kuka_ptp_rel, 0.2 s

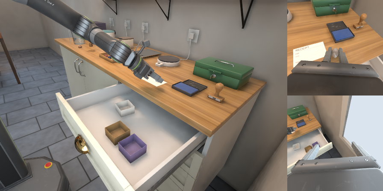R joints 51 -20 90 20 -92 151, 621 127 448, 43 69 -58, 86 -50 5, 110. L joints -11 56 94 1 -65 -97, 406 696 194, 34 73 -59, 91 -42 1, 22. Torso joints 828. Camera 825 226 465, -64 58 -50, 65 75 4

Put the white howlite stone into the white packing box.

R: PTP_REL {A1 0.03, A2 0.03, A3 -0.10, A4 0.03, A5 0.06, A6 0.00}
L: PTP_REL {A1 -3.79, A2 -0.45, A3 9.10, A4 -0.70, A5 -8.92, A6 4.11}
L: GRIP(0.5)
